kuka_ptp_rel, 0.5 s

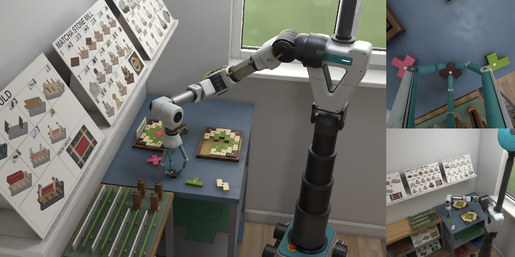R joints -8 50 20 90 -130 96 123, 372 -550 895, 0 0 -100, 72 69 0, 27, tips 0 -20 199, 17 10 199, -17 10 199. Torso joints 522. Base. Camera 1788 285 2198, -74 -39 -55, -46 89 0

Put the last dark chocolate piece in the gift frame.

PTP_REL {A1 -4.51, A2 3.81, A3 2.62, A4 4.59, A5 4.99, A6 1.19, A7 -9.64}
GRIP(12.1)
